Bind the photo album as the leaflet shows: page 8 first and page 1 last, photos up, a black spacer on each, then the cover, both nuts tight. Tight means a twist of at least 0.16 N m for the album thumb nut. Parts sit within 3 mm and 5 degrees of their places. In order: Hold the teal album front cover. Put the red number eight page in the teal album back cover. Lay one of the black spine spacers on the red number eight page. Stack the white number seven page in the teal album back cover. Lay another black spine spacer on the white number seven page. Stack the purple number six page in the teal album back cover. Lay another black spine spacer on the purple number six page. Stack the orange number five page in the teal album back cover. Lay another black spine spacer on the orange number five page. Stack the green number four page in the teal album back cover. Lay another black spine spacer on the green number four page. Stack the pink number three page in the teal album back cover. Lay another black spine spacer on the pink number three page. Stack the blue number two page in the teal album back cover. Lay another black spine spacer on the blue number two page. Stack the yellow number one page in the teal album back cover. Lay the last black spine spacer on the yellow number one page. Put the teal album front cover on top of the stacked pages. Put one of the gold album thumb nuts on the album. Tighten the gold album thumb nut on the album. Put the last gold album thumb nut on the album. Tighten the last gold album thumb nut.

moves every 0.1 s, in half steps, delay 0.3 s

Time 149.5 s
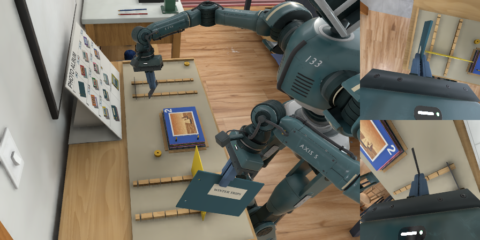C544 R484702501525593472408531522001e534646556 L536664364466592480482515597004e612626329

R553494422476546466500
R553494420476548466500e521518521
R553496422476548466500
R553496422476548466500
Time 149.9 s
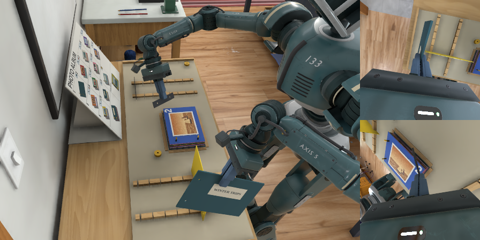C544 R496701484532578446432558544001e537651559 L536664364466592480482515597004e612626329

R551496424476546468500
R548498426478542471500
R539504435483534477500
R528512443488522486500
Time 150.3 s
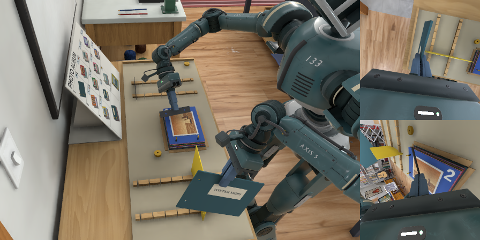C544 R508700466526559423467580550001e543656564 L536664364466592480482515597004e612626329

R516518456493510493500
R508518471
R504512484
hold
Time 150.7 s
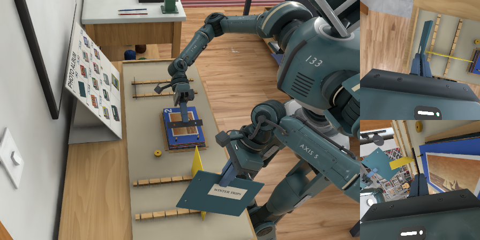C544 R515701452516546413491589545001e544661562 L536664364466592480482515597004e612626329

hold
hold
hold
hold
